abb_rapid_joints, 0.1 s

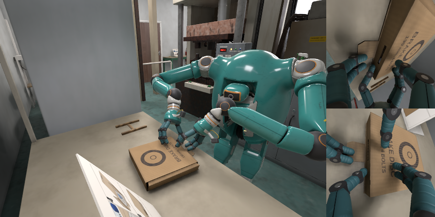R joints 58 64 -56 124 -136 53 -93, 491 -113 39, 55 42 -72, 84 -26 49, 59, tips 0 -39 146, 12 34 146, -12 39 146. L joints 60 31 -51 115 -144 74 71, 473 -54 41, 48 -47 -74, 84 0 55, 64, tips 0 42 146, 12 -37 145, -12 -41 147. Torso joints 467. Base. Camera 932 314 447, -63 -68 -37, -72 69 -3
T_ROB_R: MoveAbsJ [58.1,63.8,-55.8,124.0,-135.6,53.4,-93.0], vmax, fine, tool0;
T_ROB_R: g_MoveTo 58.7;
T_ROB_R: Set_thumb [0.0,-38.9,146.0];
T_ROB_R: Set_index [11.5,34.3,146.2];
T_ROB_R: Set_middle [-11.5,39.5,146.1];
T_ROB_L: MoveAbsJ [60.2,31.0,-51.4,114.5,-144.2,74.3,71.4], vmax, fine, tool0;
T_ROB_L: g_MoveTo 63.8;
T_ROB_L: Set_thumb [0.0,42.0,145.6];
T_ROB_L: Set_index [11.5,-37.1,145.0];
T_ROB_L: Set_middle [-11.5,-40.7,146.8];
Set_torso [466.8];
Set_base [0.0,0.0,0.0];

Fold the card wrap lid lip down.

T_ROB_R: MoveAbsJ [58.5,63.5,-56.6,121.6,-133.0,52.2,-94.9], vmax, fine, tool0;
T_ROB_R: g_MoveTo 42.4;
T_ROB_R: Set_thumb [0.0,-22.4,143.2];
T_ROB_R: Set_index [11.5,34.7,146.2];
T_ROB_R: Set_middle [-11.5,28.4,147.6];
T_ROB_L: MoveAbsJ [59.5,30.8,-52.2,113.7,-145.0,73.6,71.2], vmax, fine, tool0;
T_ROB_L: g_MoveTo 85.9;
T_ROB_L: Set_thumb [0.0,41.7,145.4];
T_ROB_L: Set_index [11.5,-79.9,139.2];
T_ROB_L: Set_middle [-11.5,-41.1,146.9];
Set_torso [465.0];
